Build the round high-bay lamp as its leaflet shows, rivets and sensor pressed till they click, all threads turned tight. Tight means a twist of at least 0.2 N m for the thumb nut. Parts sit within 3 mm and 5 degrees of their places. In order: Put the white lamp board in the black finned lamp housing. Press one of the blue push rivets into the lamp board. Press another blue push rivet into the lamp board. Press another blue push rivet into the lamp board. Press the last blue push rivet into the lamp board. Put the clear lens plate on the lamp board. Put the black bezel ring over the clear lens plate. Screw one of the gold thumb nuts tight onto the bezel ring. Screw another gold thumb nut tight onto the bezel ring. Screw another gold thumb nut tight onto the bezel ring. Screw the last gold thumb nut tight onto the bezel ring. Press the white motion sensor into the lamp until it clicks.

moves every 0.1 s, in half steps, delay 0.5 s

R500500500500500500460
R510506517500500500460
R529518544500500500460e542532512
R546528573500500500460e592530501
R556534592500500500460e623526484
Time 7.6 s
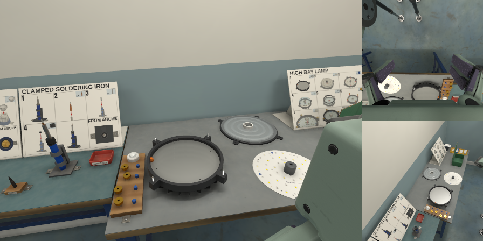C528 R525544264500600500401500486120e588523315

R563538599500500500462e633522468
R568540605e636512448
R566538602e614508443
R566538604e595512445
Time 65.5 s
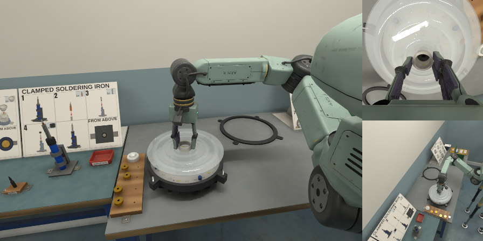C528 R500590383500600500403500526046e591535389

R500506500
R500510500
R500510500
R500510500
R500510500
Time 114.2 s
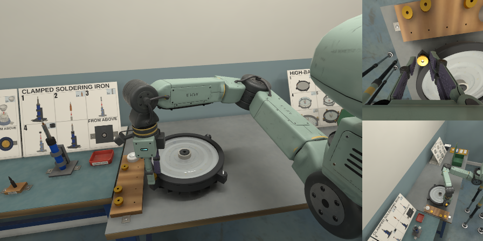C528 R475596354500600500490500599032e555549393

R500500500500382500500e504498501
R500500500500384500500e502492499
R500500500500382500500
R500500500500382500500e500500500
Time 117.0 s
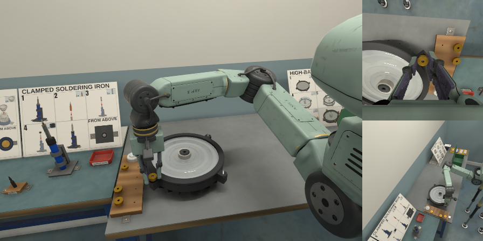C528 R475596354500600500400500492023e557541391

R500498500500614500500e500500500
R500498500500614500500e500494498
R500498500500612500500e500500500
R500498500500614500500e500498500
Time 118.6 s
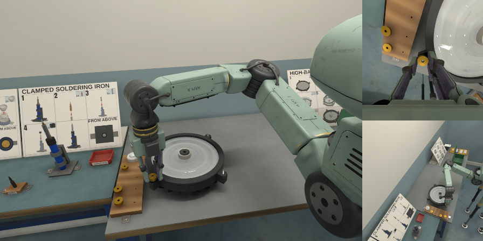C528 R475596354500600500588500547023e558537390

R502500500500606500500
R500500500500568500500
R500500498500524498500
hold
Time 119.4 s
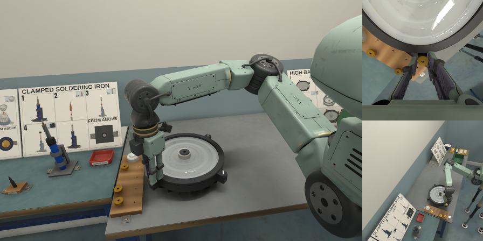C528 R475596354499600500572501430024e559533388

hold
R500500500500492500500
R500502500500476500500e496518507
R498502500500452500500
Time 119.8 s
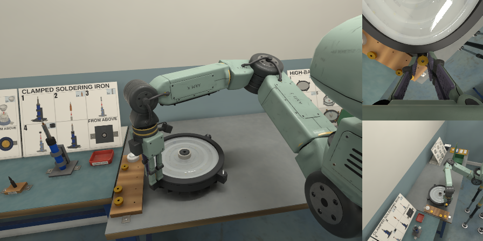C528 R475596354500600500570500429025e559533388

R500500500500426500500
R500500500500408500500
R500500500500404500500
R500500502500402500500
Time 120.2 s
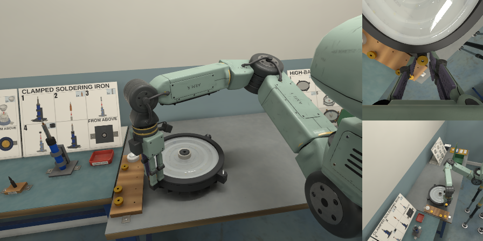C528 R475596354500600500572500431032e559533388

R500500500500404500500e492534508
R500500500500424500480
R498500500500462500500
R500500500
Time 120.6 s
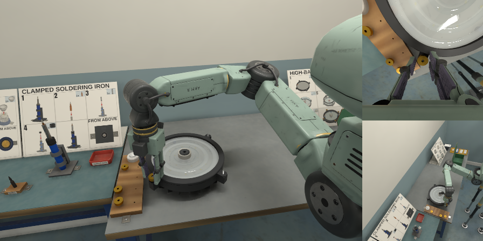C528 R475596354500600500597500474032e558539390

hold
hold
hold
R500500498500526500500
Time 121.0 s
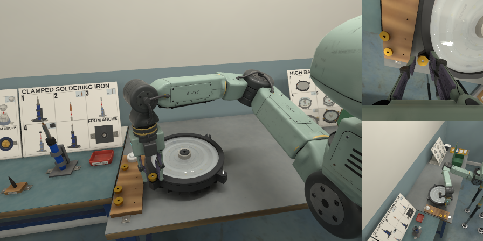C528 R475596354500600500591500541031e556546392

R500500498500572500500
R500500498500604500500
R500500502500612500500e506468491
R500500500500616500500
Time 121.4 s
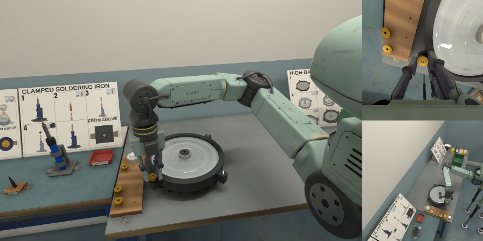C528 R475596354500600500590500544024e556546392

R500500500500616498500
R500500502500586500500
R498500500500542500500
hold
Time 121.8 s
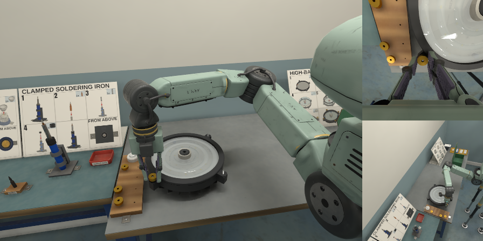C528 R475596354500600500600500501024e557541391

hold
R500500500500500500512
hold
hold
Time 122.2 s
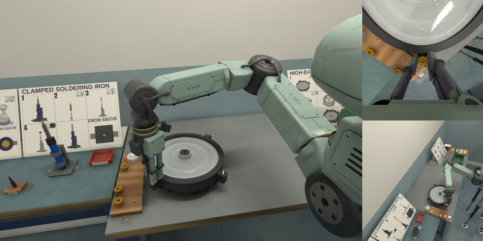C528 R475596354500600500572500431024e559534389

hold
hold
hold
hold
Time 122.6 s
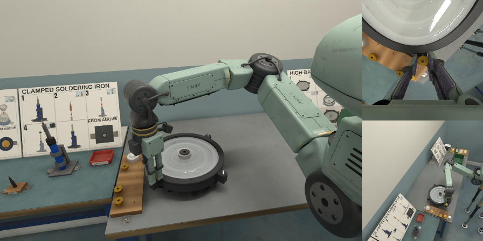C528 R475596354500600500568500427024e558533388

hold
R500502500
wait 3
R495480505500498500500
R489466510500492500503
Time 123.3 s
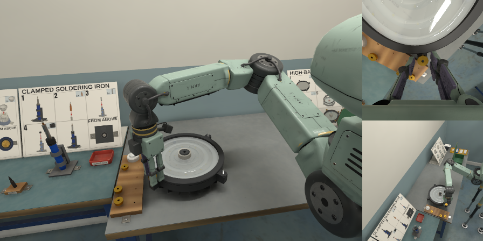C528 R475596354500600500568500427036e558533388

R481474518500474500500e487510501
R474492525500452500500
R461500534500428500500
R454500540500412500500
R450500546500402500500
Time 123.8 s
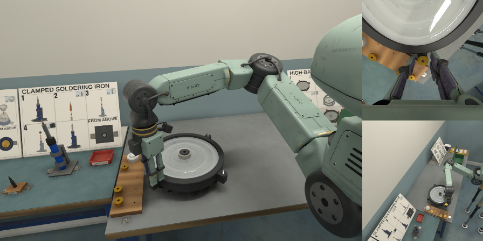C528 R475595354500600500568500427036e558532388

R450502548500400502500
R450502546500400502500
R448500545502400500500
R448500547502396500500
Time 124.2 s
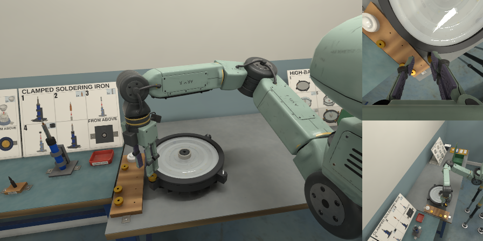C528 R469591360500600500589500454039e554536389

R448504545501398502500
R458518539501404502500
R468532530501410502500
R479538518501424502500
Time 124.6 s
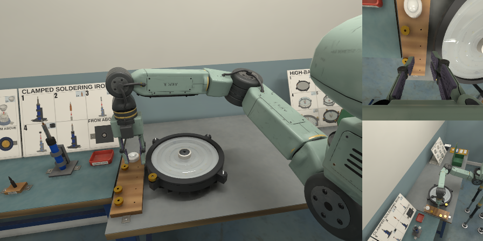C528 R458591370500600499597500526039e545544389

R490534508501446502500
R497534503502470500500
R500532502500490500500
R498520501
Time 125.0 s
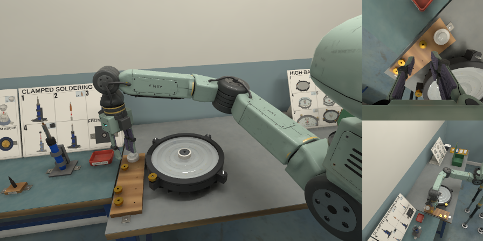C528 R447593379501600499552500585039e536548386

hold
hold
hold
hold
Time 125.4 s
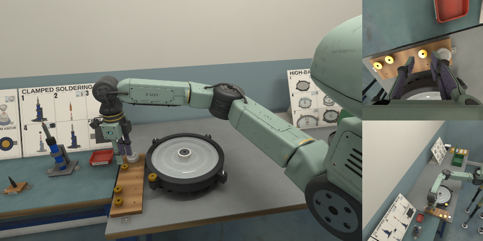C528 R445601382500600500512500599039e534553386

R498516500
R496532499
R498536500
R500526500
R500514500
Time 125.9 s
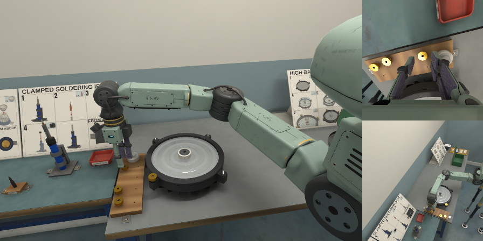C528 R444603382500600500511500599039e534554386

hold
hold
R500500500500500500475
hold
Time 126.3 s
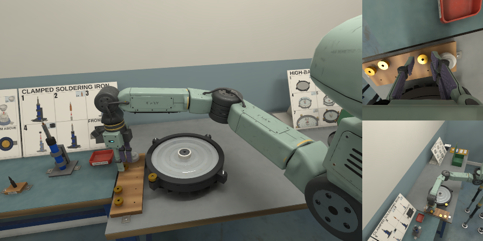C528 R444608382500600500511500599039e533557387

hold
hold
hold
hold
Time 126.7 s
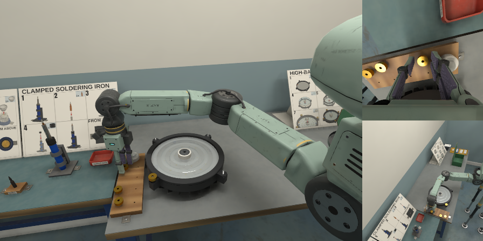C528 R444610382500600500511500599039e534558387

hold
hold
hold
hold
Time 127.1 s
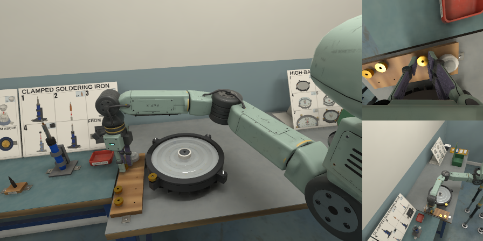C528 R444610382500600500511500599024e534558387

R500472500500498500500e500492498
R500444500500492500500e497480495
R500428500500472500500
R506426501500450500500
R532422512500430500500
R562422525500416500500e556450513
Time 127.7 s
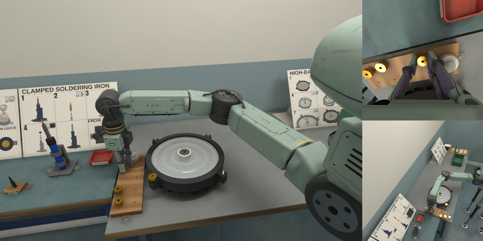C528 R444610382500600500511500599024e534558387

R590450536500408500500e587460524
R610480540500404498500e608476529
R617498544499404498500e617490527
R621500547499402498500e616504523
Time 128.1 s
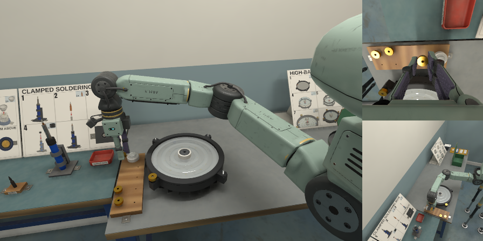C528 R444596382500600500490500600024e533552386

R621500545499402498500e619496511
R619500544499404498500e615496502
R619500544499406498500e612494494
R621500545500404498500e614500488
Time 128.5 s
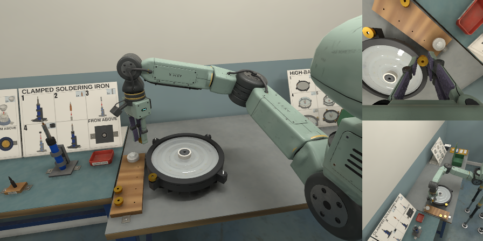C528 R465585390499600501425499566024e551544390

R615498543500406500500e605500482
R604500539499416498500e592498476
R585500532499430498500e571504480
R564500523500448498500
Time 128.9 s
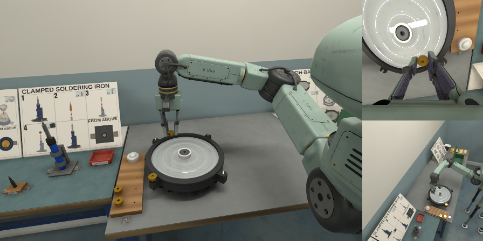C528 R491585400500600500400500499024e576544393

R547502517500472498500
R536500515500490500500
R521500509
hold
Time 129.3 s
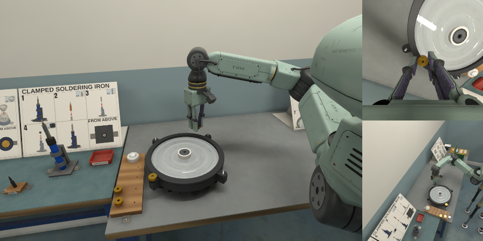C528 R515585409500600500422500437024e599544390

R500500500500500498500
hold
hold
hold
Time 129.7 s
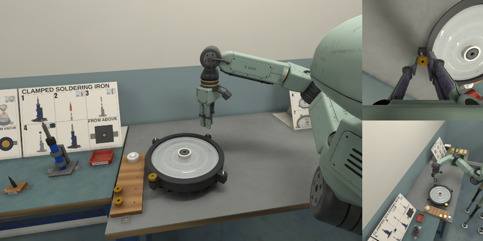C528 R525585412499600500435500424024e608546387

hold
R500516500
R501532502
R501534502
R500526500
R500514500
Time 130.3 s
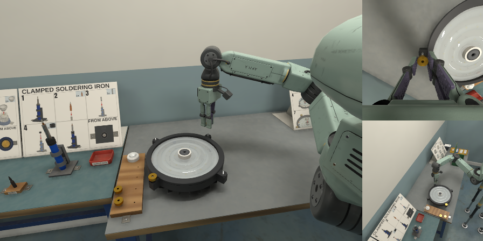C528 R525585412500600500435500424024e609546387

hold
hold
hold
R500500500
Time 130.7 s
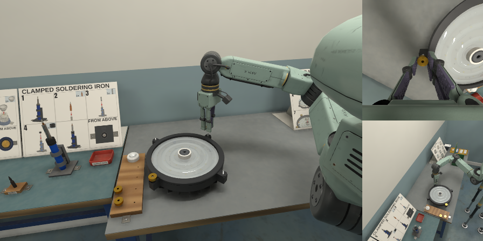C528 R525590413500600500435500424024e610549387

R500502500
R500506500
R500510500
R500512500
R500512500
R500510498
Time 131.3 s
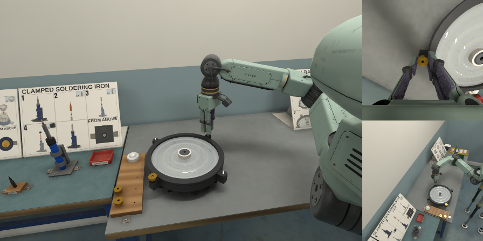C528 R525592413500600500435500424024e610550387

R500506498
hold
R500500500
hold
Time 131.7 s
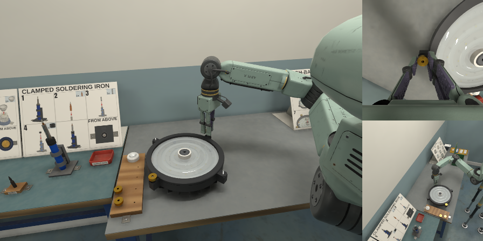C528 R525594413500600500435500424024e610550388

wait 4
R502500500500548500500
R502500500500598500500
R502500500500618500500
R502500500500618500500
R502500500500620500500
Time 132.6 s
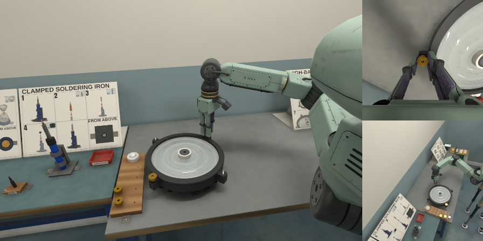C528 R525595413500600500435500424024e610551388

R502500500500620500500
R502500500500620500500
R502498500500620500500
R502498500500620500500e499482494
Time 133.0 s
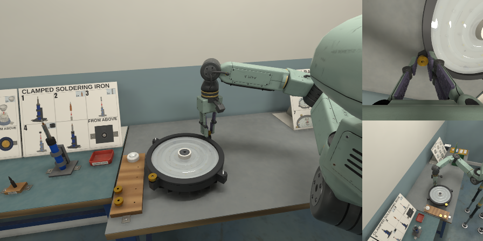C528 R525595413500600500404500471024e611547387

R504498501500620498500e501490496
R504498501500620498500e502504500
R504498501500618498500e500502500
R504498501500618500500
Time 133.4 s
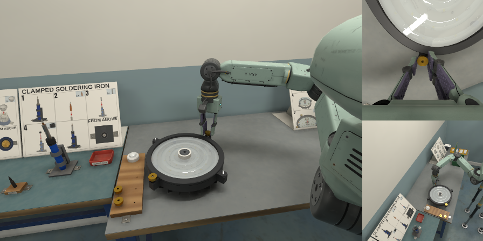C528 R525595413500600500417500556024e611541384

R504498501500618500500e500496498
R504498501499618498500e500502502
R504498501499616498500e499508504
R504498499500618498500
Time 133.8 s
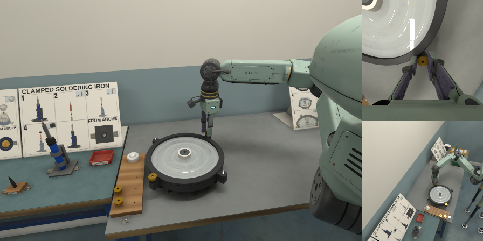C528 R525595413500600500481500598024e611539384

R504498499500620498500e500496498
R504498499500618500500e500504502
R504498499498618500500e500504502
R504498499498618500500e500504502
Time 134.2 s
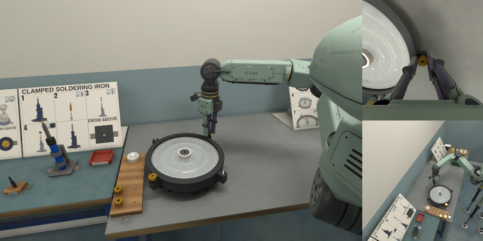C528 R525595413499600500572500569024e611538383

R502498499500618498500e498496500
R502498499500620498500e498500501
R502498499498608500500
R502498499498568500500
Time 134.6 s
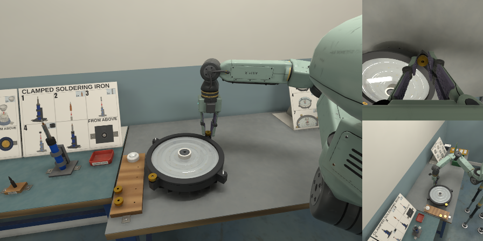C528 R525595413500600500600500498024e611538383

hold
hold
hold
R502498499500502500510
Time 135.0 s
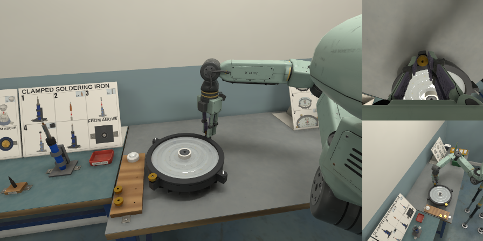C528 R525595413500600501552501415024e611539384

R502498499500502500508
hold
hold
R498500501500490498500
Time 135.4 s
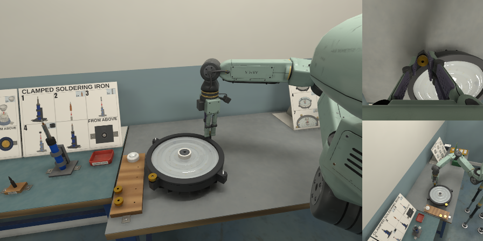C528 R525595413500600500525500403024e611537383

R498502501500476500500
R498504500500450500500
R500502500500418500500e499532512
R500500500500398500500
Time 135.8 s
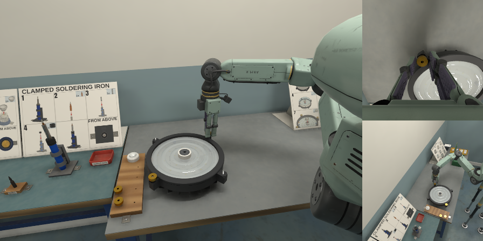C528 R525595413499600500524500403032e611537383

R500500500500392500500
R500500500500392500500
R500500500500392500500
R500502500500392498500
